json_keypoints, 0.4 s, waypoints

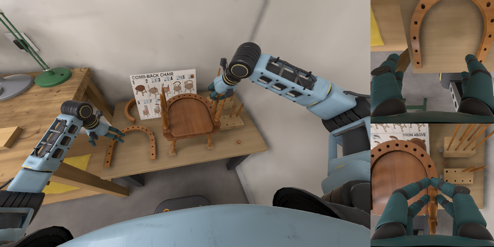R 530 -211 342, 44 2 -90, 4 -100 0, 0, tips 19 -9 130, 19 4 130, -19 14 131, -19 -12 131. L 474 333 160, 0 0 -100, 0 -100 0, 112, tips 19 66 131, 19 -66 131, -19 -66 131, -19 66 131. Base. Head -8 54. Camera 126 -10 716, 58 -8 -81, -14 -99 0
{"right": {"points": [477.4, -213.6, 450.1, 529.2, -201.5, 342.1, 529.9, -221.4, 342.0], "thumb": [18.6, -9.2, 130.0], "index": [18.6, 4.2, 130.2], "middle": [-18.6, 14.0, 131.0], "ring": [-18.6, -11.6, 131.3]}, "left": {"points": [474.6, 333.0, 280.0, 474.4, 267.0, 160.1, 474.4, 398.7, 159.9], "thumb": [18.6, 66.1, 131.0], "index": [18.6, -66.1, 131.0], "middle": [-18.6, -66.1, 131.0], "ring": [-18.6, 66.2, 131.0]}, "base": [0.0, 0.0, 0.000], "head": [-0.139, 0.948]}

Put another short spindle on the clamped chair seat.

{"right": {"points": [477.3, -213.7, 449.2, 529.0, -192.9, 341.3, 530.3, -229.9, 341.2], "thumb": [18.6, -21.1, 131.1], "index": [18.6, 19.3, 131.3], "middle": [-18.6, 18.1, 131.0], "ring": [-18.6, -17.6, 131.3]}, "left": {"points": [474.7, 332.8, 280.0, 474.4, 266.9, 160.1, 474.4, 398.6, 160.0]}}
